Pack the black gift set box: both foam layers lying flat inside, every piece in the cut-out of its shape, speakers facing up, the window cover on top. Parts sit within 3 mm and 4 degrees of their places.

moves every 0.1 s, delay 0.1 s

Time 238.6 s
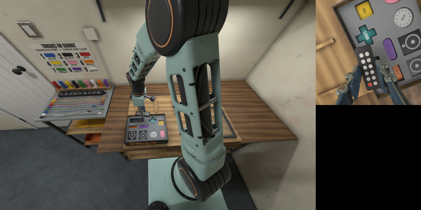C552 R467645351501600500497500400033e503512303

R480522493500492501500
R493519497500497501500
R499512500
R501507500
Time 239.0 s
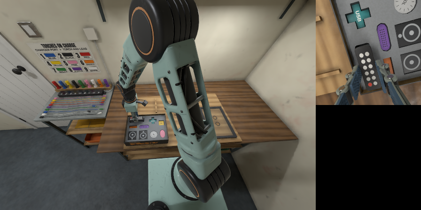C552 R460654348501600500507500400033e498516307

R501503500
hold
hold
hold
R500501502
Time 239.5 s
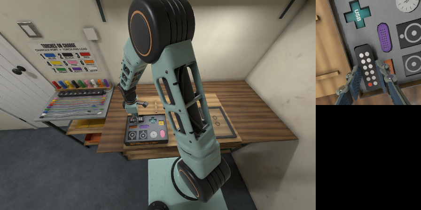C552 R460655348500600500507500400033e498517307

R501501503500500501500
R501502502
R500503500
R499504500
